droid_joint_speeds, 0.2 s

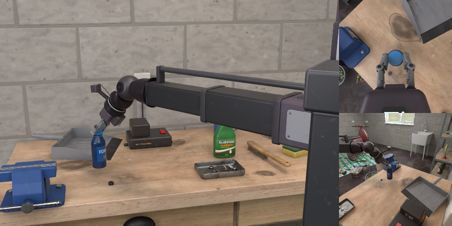R joints -79 173 178 11 -50 162, 200 944 159, -3 65 -76, 100 5 1, 29. Torso joints 687. Camera -684 105 524, 81 52 -25, 54 -84 -1

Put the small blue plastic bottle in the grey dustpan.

[0.15, 0.036, 0.035, -0.05, 0.11, 0.06, 0.73, 0.000]
